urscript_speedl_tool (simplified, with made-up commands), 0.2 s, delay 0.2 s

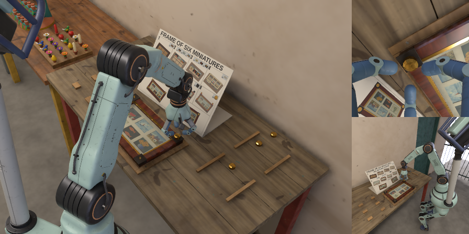R 18 1001 970, 0 100 0, -93 -1 38, 37, tips 0 -28 133, 22 13 132, -23 13 132. Base. Camera 1075, 1 69 72, 100 -1 0

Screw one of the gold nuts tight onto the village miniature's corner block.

speedl(in_tool([0.000, 0.000, 0.008, -0.01, -0.02, -0.69]), a=5)
rq_move(194)
set_thumb([0.000, 0.020, -0.016])
set_index([0.020, 0.014, 0.014])
set_middle([-0.022, 0.014, 0.014])
set_base([0.000, 0.000, 0.00])
